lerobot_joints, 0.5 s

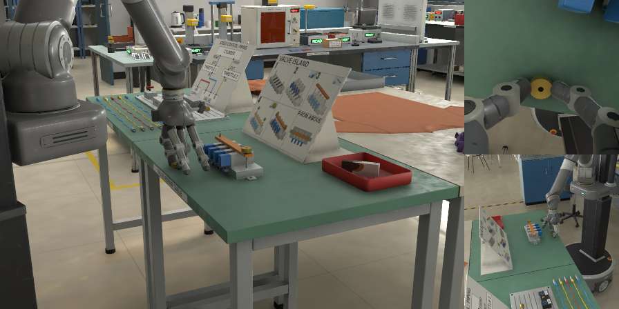R joints -41 43 -24 115 26 33 83, 510 167 824, 0 0 -100, -17 -98 0, 21, tips 0 -24 176, 30 116 165, 0 20 177, -30 117 163. Torso joints 788. Camera -409 -1048 1289, 65 70 -29, 73 -69 -1
{"j1.pos": -40.5, "j2.pos": 43.3, "j3.pos": -23.6, "j4.pos": 115.0, "j5.pos": 26.1, "j6.pos": 33.3, "j7.pos": 83.1, "grip.pos": 14, "thumb_x.pos": 0.0, "thumb_y.pos": -24.1, "thumb_z.pos": 175.6, "index_x.pos": 30.3, "index_y.pos": 115.8, "index_z.pos": 164.7, "middle_x.pos": 0.0, "middle_y.pos": 20.1, "middle_z.pos": 177.5, "ring_x.pos": -30.3, "ring_y.pos": 116.6, "ring_z.pos": 163.2, "t1.pos": 787.8}

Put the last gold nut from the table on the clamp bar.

{"j1.pos": -42.7, "j2.pos": 37.7, "j3.pos": -26.8, "j4.pos": 115.5, "j5.pos": 19.7, "j6.pos": 39.1, "j7.pos": 81.4, "grip.pos": 4, "thumb_x.pos": 0.0, "thumb_y.pos": -15.1, "thumb_z.pos": 172.8, "index_x.pos": 30.3, "index_y.pos": 100.6, "index_z.pos": 173.8, "middle_x.pos": 0.0, "middle_y.pos": 7.9, "middle_z.pos": 172.9, "ring_x.pos": -30.3, "ring_y.pos": 101.3, "ring_z.pos": 173.4, "t1.pos": 787.9}
